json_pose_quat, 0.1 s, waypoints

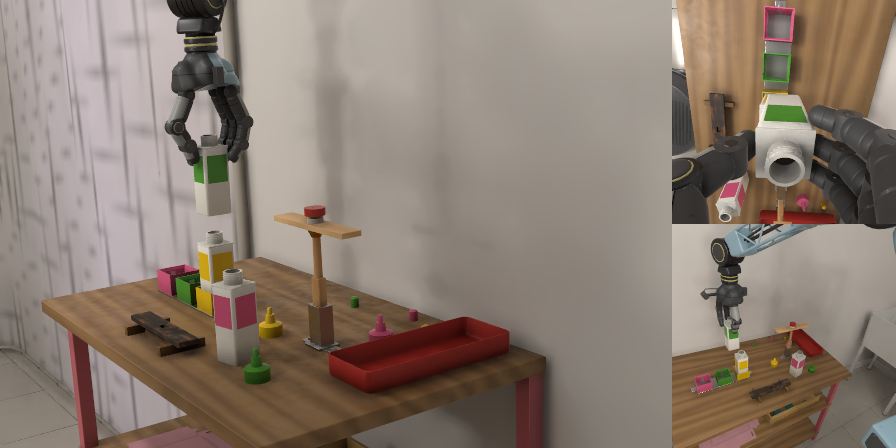R 717 461 292, 0 0 -100, 99 16 0, 44, tips 0 -34 176, 30 31 178, 0 33 179, -30 31 178. Camera 165 -1229 516, 42 88 -21, 90 -44 -5
{"arm": {"position": [0.717, 0.461, 0.292], "rotation": [0.003, 0.650, 0.760, 0.000], "gripper": 0.044, "thumb": [0.000, -0.034, 0.176], "index": [0.030, 0.031, 0.178], "middle": [0.000, 0.033, 0.179], "ring": [-0.030, 0.031, 0.178]}}

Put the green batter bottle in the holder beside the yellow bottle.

{"arm": {"position": [0.685, 0.510, 0.212], "rotation": [0.004, 0.626, 0.780, -0.002], "gripper": 0.029, "thumb": [0.000, -0.005, 0.165], "index": [0.030, 0.016, 0.174], "middle": [0.000, 0.015, 0.174], "ring": [-0.030, 0.016, 0.174]}}
